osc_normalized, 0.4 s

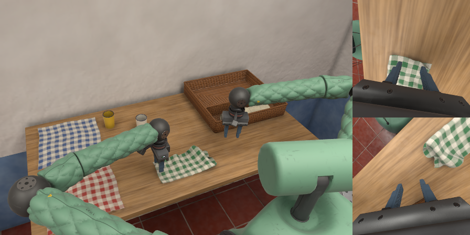R 599 -268 124, 0 0 -100, 50 86 0, 45. L 645 84 51, 0 0 -100, 99 -11 0, 48. Base. Camera -130 466 1019, 67 -40 -63, -48 -87 4

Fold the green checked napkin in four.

[0.000, 0.000, 0.000, 0.000, 0.000, 0.000, 0.19, 0.012, -0.014, -0.183, 0.000, 0.000, 0.000, 0.18, 0.000, 0.000, 0.000]
